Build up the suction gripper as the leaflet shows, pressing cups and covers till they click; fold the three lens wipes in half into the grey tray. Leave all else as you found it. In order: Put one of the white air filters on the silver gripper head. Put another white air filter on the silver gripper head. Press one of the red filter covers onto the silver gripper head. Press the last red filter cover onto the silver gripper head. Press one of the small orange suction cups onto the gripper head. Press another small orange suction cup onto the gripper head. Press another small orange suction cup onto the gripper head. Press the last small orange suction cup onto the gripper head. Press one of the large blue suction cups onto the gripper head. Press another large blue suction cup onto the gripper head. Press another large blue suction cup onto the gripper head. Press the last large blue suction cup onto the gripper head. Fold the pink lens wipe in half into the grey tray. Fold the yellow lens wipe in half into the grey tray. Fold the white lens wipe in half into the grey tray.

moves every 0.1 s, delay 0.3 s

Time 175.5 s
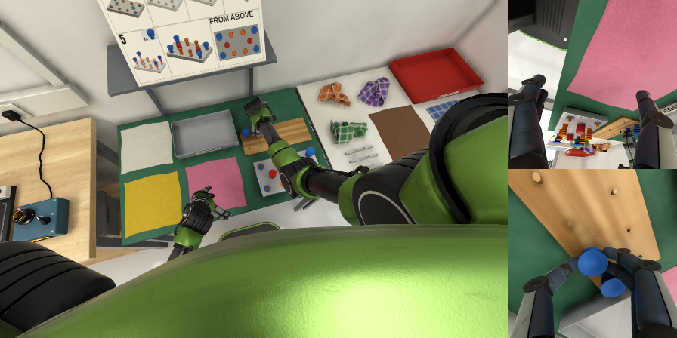C568 R505724390498600491480491402029t500476645i512523646m488522646e535647301 L464714297528594520442500582126t500575645i512426647m488426647e428644192 E485569

Ri500480493
Rt500519492i500480493
Rt500520492i500480493m500484494
Rt500520492i500479493m500483494
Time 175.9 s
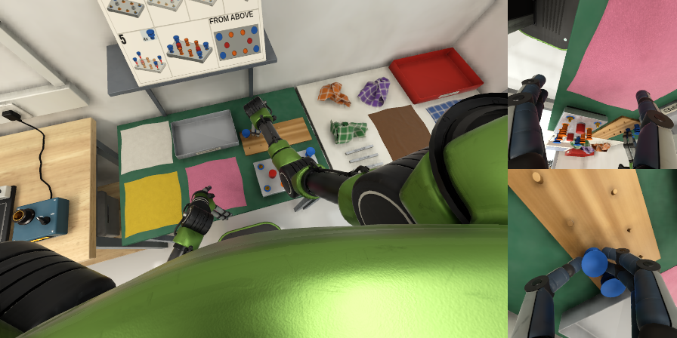C568 R505724390498600491480491402023t500481643i512521646m488520646e535647300 L464714297528594520442500582126t500575645i512426647m488426647e428644192 E485569

R500497500t500521491i500479492
R500494500i500478492m500482493
R500488499
R501482499i500477491
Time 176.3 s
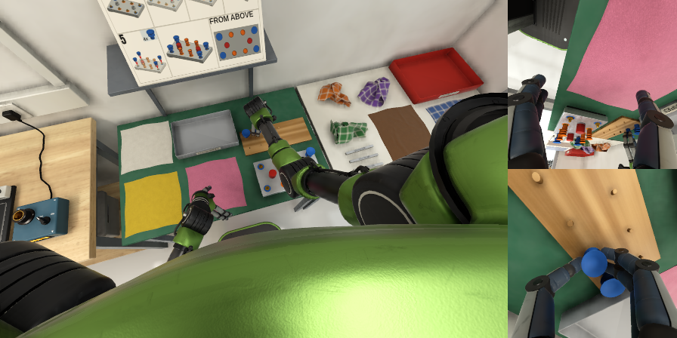C568 R505724390498600491480491402021t500481643i512520646m488519645e535647301 L464714297528594520442500582126t500575645i512426647m488426647e428644192 E485569

R501476498
R501471497
R501470492
R501473486
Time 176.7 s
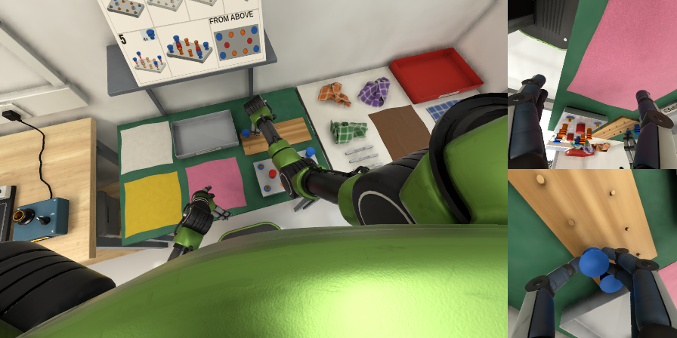C568 R505721390498600491480491402023t500480644i512521646m488520646e536647300 L464714297528594520442500582126t500575645i512426647m488426647e428644192 E485569

R502479478500502499500
R503485473500503499500t500527488i500476490m500480492
R503491469500504500500t500529487i500475489m500479491
R503495467500505500500i500474489m500478491
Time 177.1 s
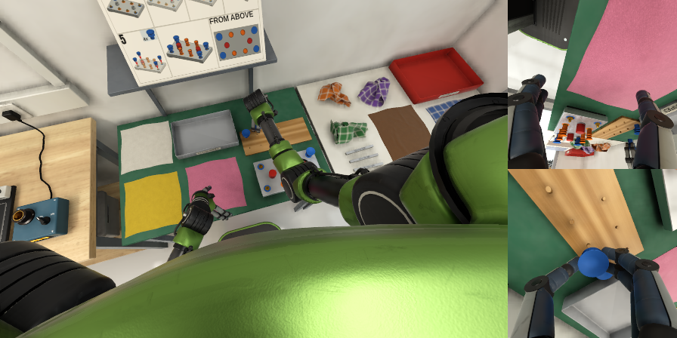C568 R505713389498600492480491402025t500479644i512521646m488520646e537649296 L464714297528594520442500582126t500575645i512426647m488426647e428644192 E485569

R503498467499505500500i500473489
R503499466499506500500m500477491
R503500466499505500500
R504500466500506499500
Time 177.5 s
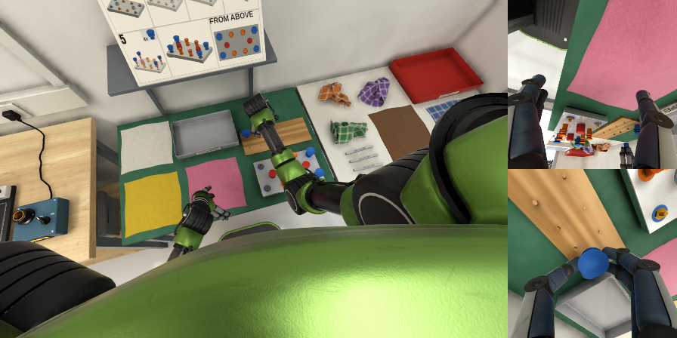C568 R506708379498600492476492403026t500478644i512522646m488521646e539652288 L464714297528594520442500582126t500575645i512426647m488426647e428644192 E485569

R504500466500505499500
R503499466500506500500
R504499466500506500500
R503500467500505500500
